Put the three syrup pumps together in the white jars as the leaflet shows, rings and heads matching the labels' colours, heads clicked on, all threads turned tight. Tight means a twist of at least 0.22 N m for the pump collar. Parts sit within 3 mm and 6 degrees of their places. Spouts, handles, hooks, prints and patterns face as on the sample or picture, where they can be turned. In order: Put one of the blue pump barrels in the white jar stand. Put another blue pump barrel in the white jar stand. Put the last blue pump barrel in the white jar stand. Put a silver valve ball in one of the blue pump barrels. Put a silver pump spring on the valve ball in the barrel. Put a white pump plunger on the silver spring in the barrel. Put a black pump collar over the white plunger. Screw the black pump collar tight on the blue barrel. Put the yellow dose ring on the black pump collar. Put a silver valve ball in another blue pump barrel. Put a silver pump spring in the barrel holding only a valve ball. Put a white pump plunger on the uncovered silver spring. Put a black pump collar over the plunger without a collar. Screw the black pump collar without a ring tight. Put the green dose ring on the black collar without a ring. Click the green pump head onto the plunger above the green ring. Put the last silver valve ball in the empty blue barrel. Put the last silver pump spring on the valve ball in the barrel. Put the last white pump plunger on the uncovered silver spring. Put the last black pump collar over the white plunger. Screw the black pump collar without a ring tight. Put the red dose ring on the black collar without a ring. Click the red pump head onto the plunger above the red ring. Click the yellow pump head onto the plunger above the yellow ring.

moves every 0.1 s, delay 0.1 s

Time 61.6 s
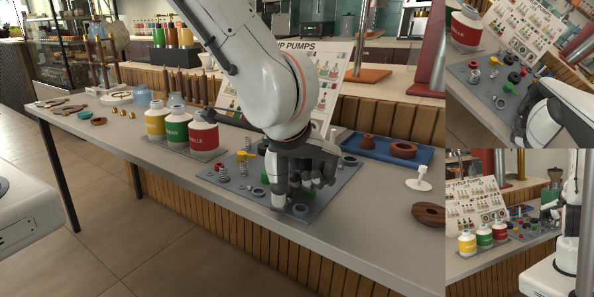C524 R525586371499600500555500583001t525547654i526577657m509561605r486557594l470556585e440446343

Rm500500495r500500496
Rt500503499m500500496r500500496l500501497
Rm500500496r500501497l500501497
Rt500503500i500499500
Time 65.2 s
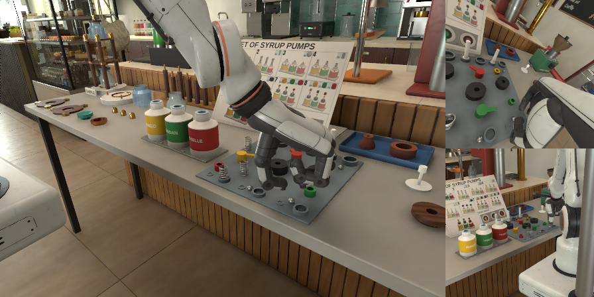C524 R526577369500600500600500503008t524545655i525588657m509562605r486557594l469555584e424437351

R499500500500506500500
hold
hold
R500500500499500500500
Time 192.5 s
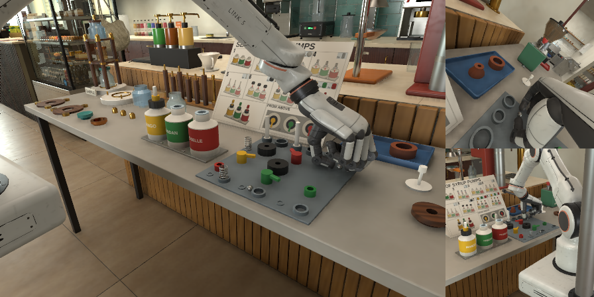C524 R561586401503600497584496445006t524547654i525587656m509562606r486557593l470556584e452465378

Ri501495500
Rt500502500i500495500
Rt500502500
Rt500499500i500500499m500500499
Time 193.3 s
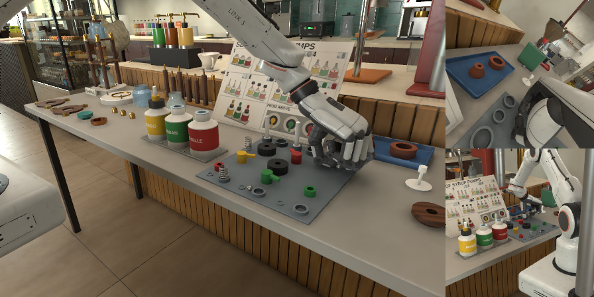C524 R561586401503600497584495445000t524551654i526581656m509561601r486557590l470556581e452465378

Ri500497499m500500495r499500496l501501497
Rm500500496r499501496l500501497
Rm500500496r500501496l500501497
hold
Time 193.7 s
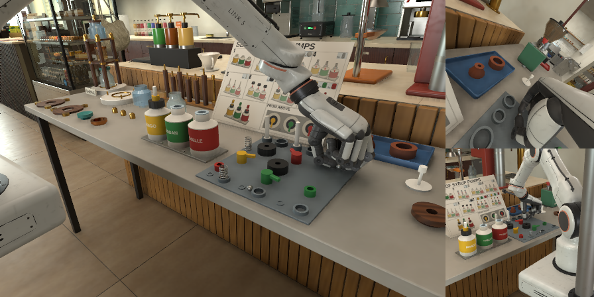C524 R561586401503600497584495445000t524551654i526580656m510562595r486558585l470557577e452465378

Rm500501497r500501497l500501498
hold
R499499499m500501498r499502498
R499498499
R499497500
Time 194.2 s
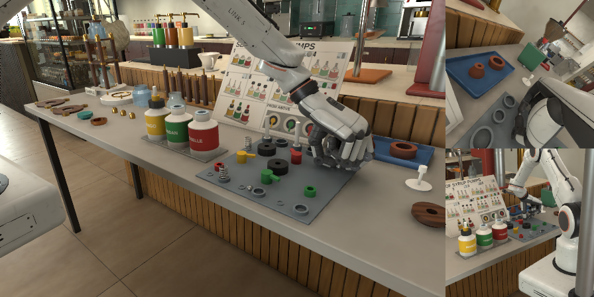C524 R561586401503600497584495445000t524551654i526580656m510563592r486559582l469558574e452465378

hold
R500496500
R500495499
R499495499
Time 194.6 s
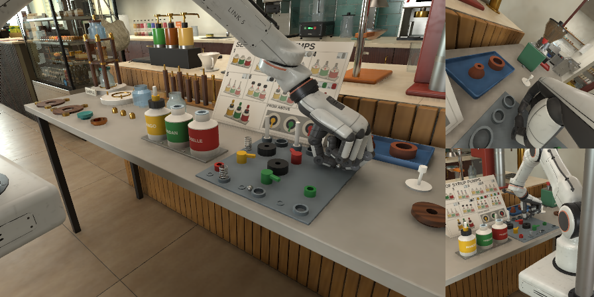C524 R561585401503600497584496445000t524551654i526580656m510563591r486560581l469559574e452465378

R499495500
R499495500
R499496500
hold
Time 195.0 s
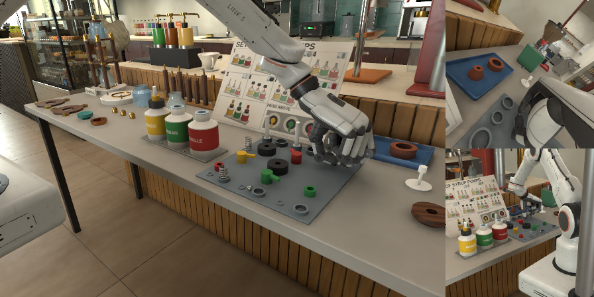C524 R561584401504600497584495445000t524551654i526580656m510563591r486560581l469559574e451464378

hold
R498494500
R496488502
R489481506
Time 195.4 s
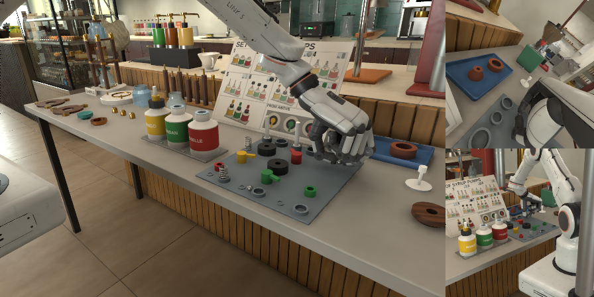C524 R561582401504600497584495445000t524551654i526580656m510563591r486560581l469559574e451463378

R480478510
R471475515
R464476518
R460477521500500501500
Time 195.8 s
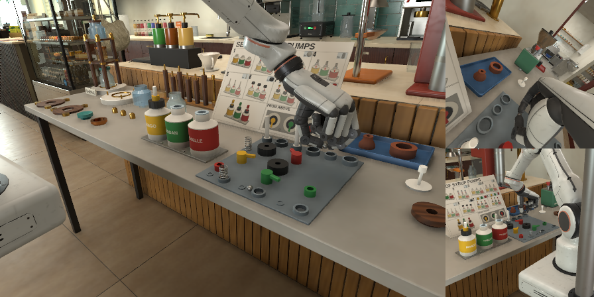C524 R551573406504600497584495445000t524551654i526580656m510563591r486560581l469559574e444456378

R458479522
R457481522501499502500
R456482523
R457484522500499502500
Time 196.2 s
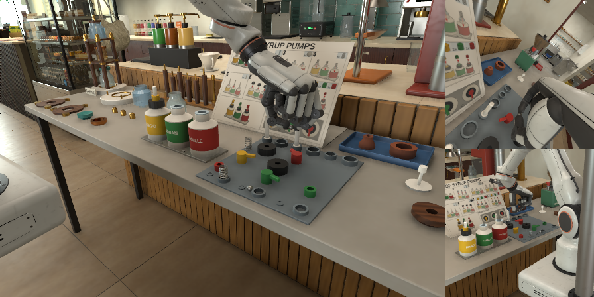C524 R533564415504600498584496446000t524551654i526580656m510563591r486560581l469559574e431446378

R457485523500499502500
R456486523501499502500
R456487523501499502500
R456487523
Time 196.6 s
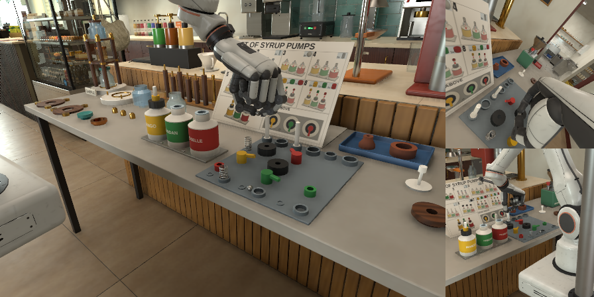C524 R514558424503600499585497447000t524551654i526580656m510563591r486560581l469559574e420439377

R456488524500499502500
R456490523501499503500
R455491523
R455492524501499502500
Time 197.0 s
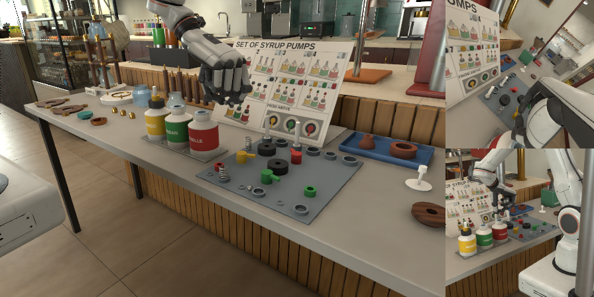C524 R497553433502600499585498448000t524551654i526580656m510563591r486560581l469559574e410435377

R456494524
R456497523500499502500
R456499523
R461504520
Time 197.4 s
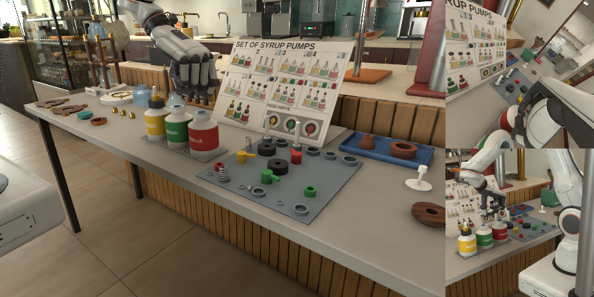C524 R475551444502600499586498449000t524551654i526580656m510563591r486560581l469559574e403434377

R468508516
R480511510
R491510505
R497506501
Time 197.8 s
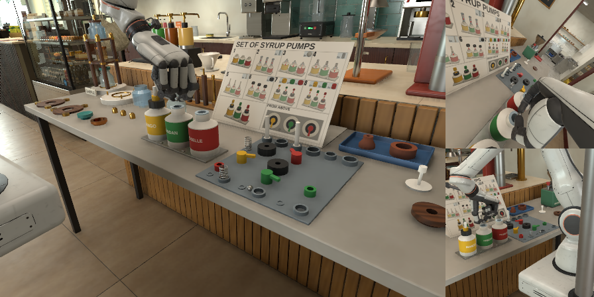C524 R463554449501600499586499449000t524551654i526580656m510563591r486560581l469559574e400435381

hold
hold
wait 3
R501499499
hold
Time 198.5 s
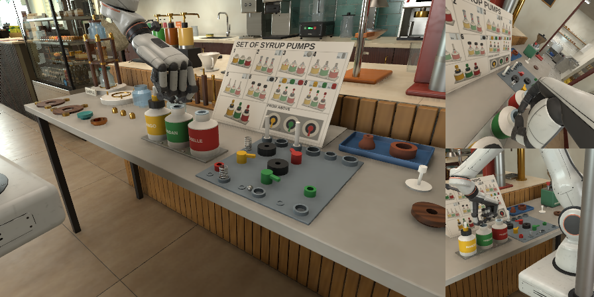C524 R462555450500600500586500449000t524551654i526580656m510563591r486560581l469559574e400435381

hold
hold
R500501498500500499500
R500503498499500498500
R499503499499500498500
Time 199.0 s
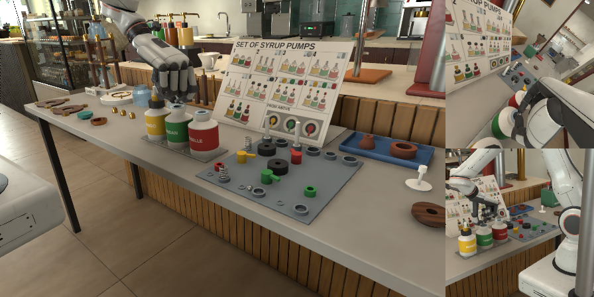C524 R463555450500600500586499449000t524551654i526580656m510563591r486560581l469559574e400435381

R499502499499500498500
Rt500501500i500499500
R500500499t500499500i500501500
Rt500498500i500501500
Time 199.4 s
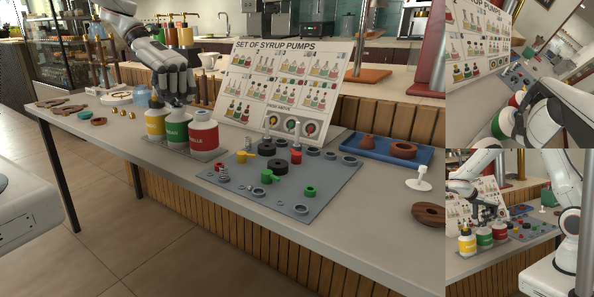C524 R463557449503600498586496449000t524551654i526580656m510563591r486560581l469559574e400436383

Rt500498500i500502500
Rt500496500i499505500m500500502r500499502l500499502
Rt500496500i499506500m500499508
Rm499498510r501496505l501497505
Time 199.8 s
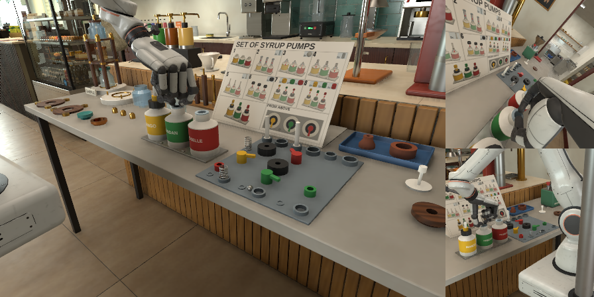C524 R463557449503600498586496449002t524549654i526582657m510563591r486560581l469559574e400436383

Rm499500509r500498508l501498505
Rm500500506l501499503
R500498499r500501505l501500502
R500493499m500500502r500500503l501500502
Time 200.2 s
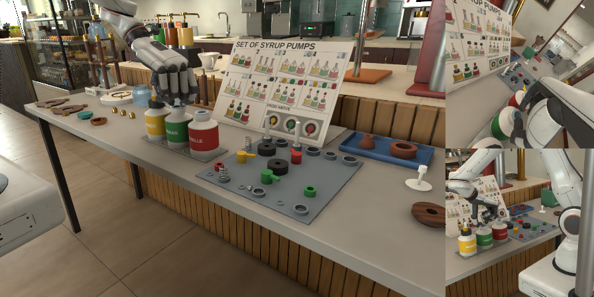C524 R463557449503600498586496449008t524545654i525588657m509561603r486557590l469556580e400436383

R500487499r500500503l500500503
R499479499m499501501
R499475499l500500502
R500478499
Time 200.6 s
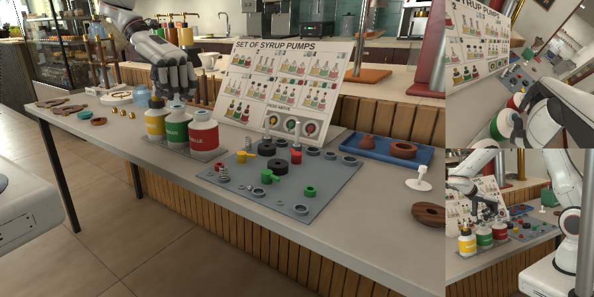C524 R463552449503600498586496449008t524545654i525588657m509561605r486557594l469556583e399434380

R500485498499500500500m500500501l501500501
R500493499
hold
hold
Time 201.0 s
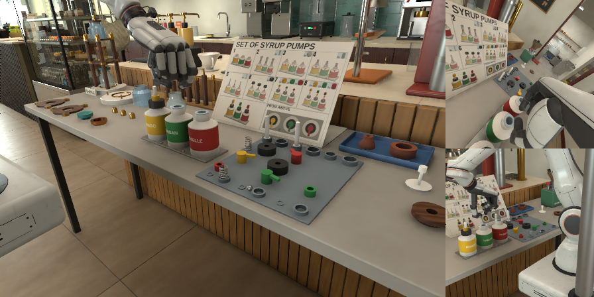C524 R463545449503600498586496449008t524545654i525588657m509561605r486557594l470556585e398433378

hold
hold
Rt501496506i499506508m500500506
Rt500480518i497525519m499507532
Rt500462522i504544520m497540561
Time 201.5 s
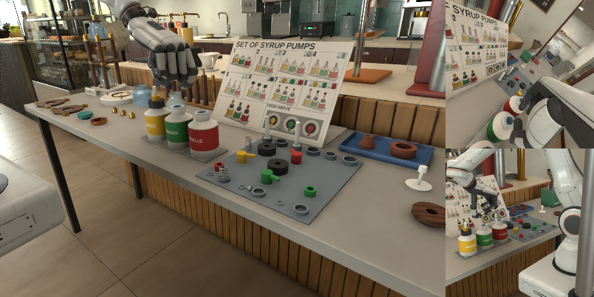C524 R463545450504600497586496449013t525542659i524593663m509561610r486557594l470556585e398433378

Rt499453514i507544510m498575560
Rt497461502i508530500m499570534
Ri506514498m504547508
Rt498491498i504507499m503520501
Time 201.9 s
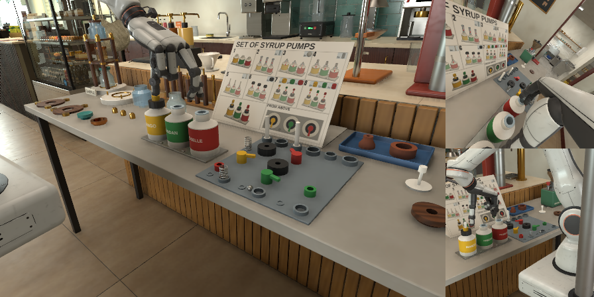C524 R463545450503600497586496449129t522490676i531645678m506636678r486557594l470556585e398433378

Rm502508500
hold
R501498498t500507502i500498501m500498500
R506494497500501500500t500511502i500494501m500492500
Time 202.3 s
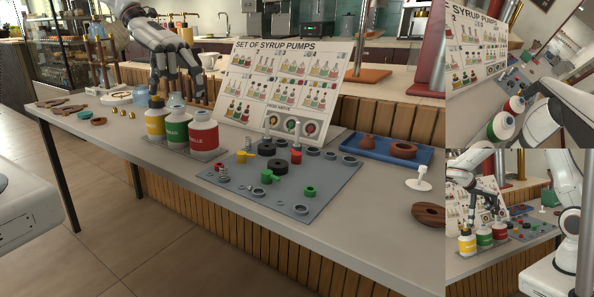C524 R463545450503600497586496449136t521485675i533647678m509649678r486557594l470556585e398433378

R514491495500504500500t500512501i500488500m500488500
R526494491500513500500t500510500i500489500m500489500
R536500487501522500500t500509499i500491499m500488500
R536505487501528500500t500510500i500489500m500488500
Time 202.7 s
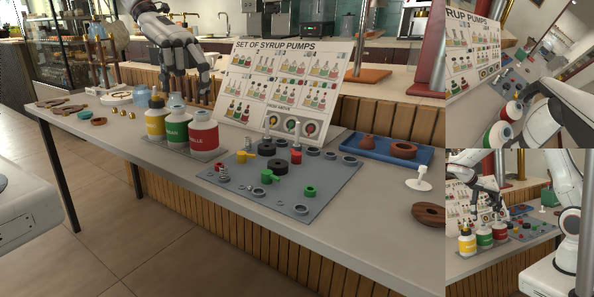C524 R471543447503600497578496438113t521500677i533634678m509636678r486557594l470556585e401434379

R533506488500531500500t500511500i500489500m500488500
R528507490500531500500t500512500i500488500m500488500
R526508490501532500500t500510500i500488500m500488500
R525509490501532500500t500509500i500488500m500488500
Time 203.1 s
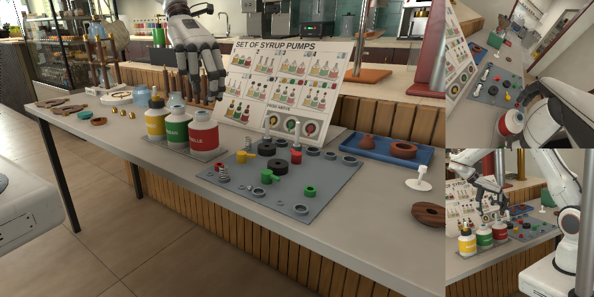C524 R484545444501600497547497412088t521512677i533621678m509621678r486557594l470556585e413443390

R524509490501531500500t500509500i500488500m500488500
R524510491501531500500t500509500i500488500m500488500
R524512491501531500500t500509500i500488500m500488500
R525515490501531500500t500510500i500488500m500488500
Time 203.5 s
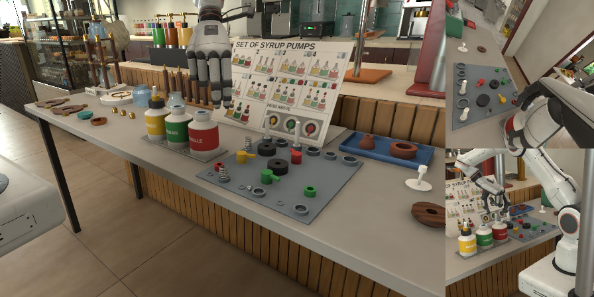C524 R496550440500600498494498400057t521525677i533603678m509603678r486557594l470556585e428456397

R527517490501530500500t500510500i500489500m500488500
R528523489501527499500t500511500i500494500m500494500
R526528490501522499500t500503500i500499500m500499500
R518526493501513500500t500504499i500496499m500497499r500501498l500500499
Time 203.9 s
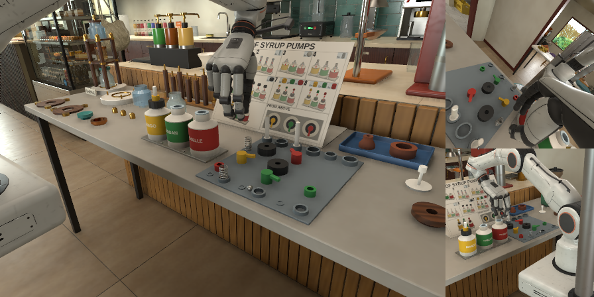C524 R508559436500600498452499413032t521538677i533591678m509591678r486557594l470556585e443474400

R509520496501505500500t500502500i500498500m500498500r500501500l501500500
R503509499501500499500t500502500i500499500m500499500l500500501
Rt500505499i500499500m500498499r500500499l500500499
R499498500t500504500i500501500m501500500r500499500l500499500
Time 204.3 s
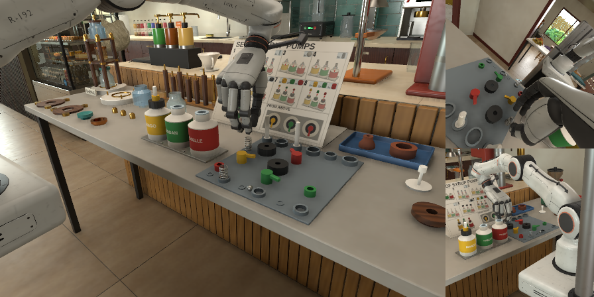C524 R512566435499600499444499417028t521540677i533589678m509590678r486558594l470556585e449483400

Rt500503500i500499500m500499500r500500499l500500499
Rt500500501i500501500m500501500r500500501l500500501
Rm500501500
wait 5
R498505500
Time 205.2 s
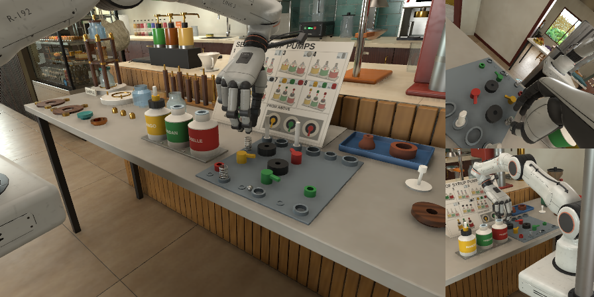C524 R512566435500600499445499417026t521543677i533590678m509590678r486557594l469555585e449483400

R498511500
R498516499
R499516499501500500500
R499514499
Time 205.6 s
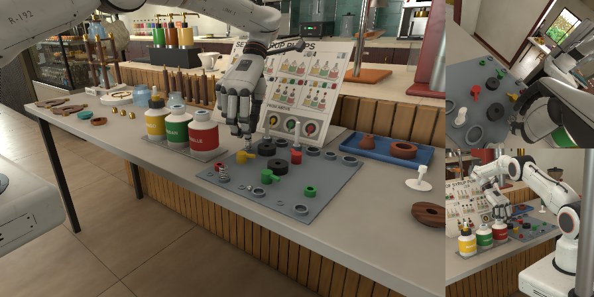C524 R511572435500600499445499417026t521543677i533590678m509590678r486557594l469555585e449484400

R500510499
R500505499
R499501499
hold
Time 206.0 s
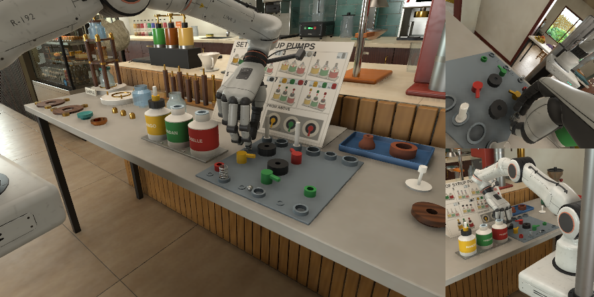C524 R511576435500600500445500417026t521543677i533590678m509590678r486557594l469555585e450486400

Rt500505499i500498500m500498500
Rt500507499i500495500m500495500
Rt500506500
Rt500504500i500495500m500495500
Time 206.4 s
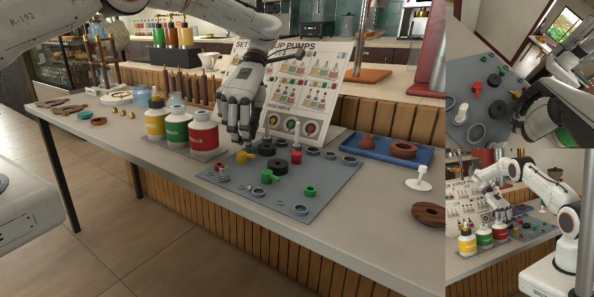C524 R511576435500600500445500417017t522548676i533586678m509586678r486557594l469555585e450485400

Rt500503500i500495500m500495500
Rt500501500i500498500m500495500
Rt500499500i500501500m500495500
Rm500499500
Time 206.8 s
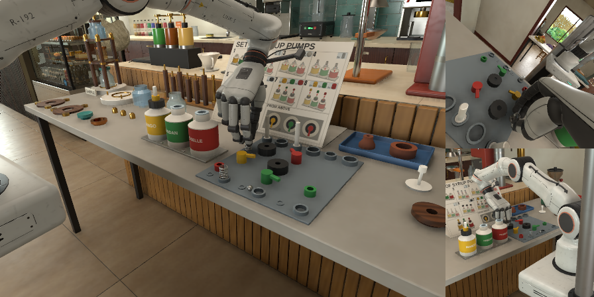C524 R511576435500600500445500417012t521549677i534583678m509581678r486557594l469555585e450485400

Rt500505498i500496499r500500499l501500499
Rt501510498i499494499m500499499r500500496l501501496
R499498499t500508498i499495499
R499491499t501507498m500497498r500500496l501501496
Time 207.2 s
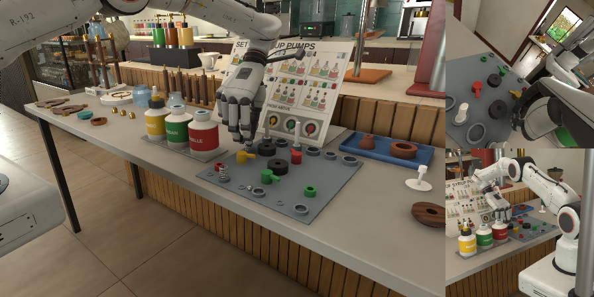C524 R511575435500600500445500417009t521551676i534583679m509580678r486557591l470556582e450485400

R499481499500501500500i499495498r500500496l501501497
R496468501500503500500r500500496l501501497
R491458502500505500500t501507498i499495498r500501496l500501497
R483454505499508500500t501508498i499494498r499501496l500500497
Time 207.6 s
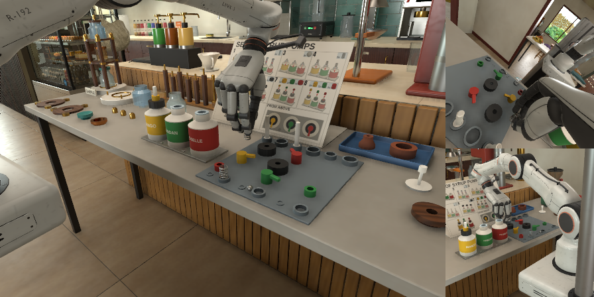C524 R510565436500600500442500418009t521551676i534583678m509579677r486557587l470557578e449482399

R476457508499510500500t502509498r499501496l500501497
R469463511500512500500r499501496l500501497
R462467512500514500500l500501497
R457474513499515501500t501509497r500502498l500501498
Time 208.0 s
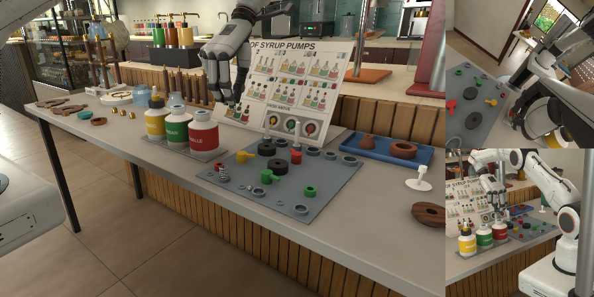C524 R499548440501600500430501429009t521551676i534583678m509579677r486558582l469559574e444472398

R454481515499514501500
R452488516500513501500
R451493516500512502500t502509498r499502499
R454501515500509502500
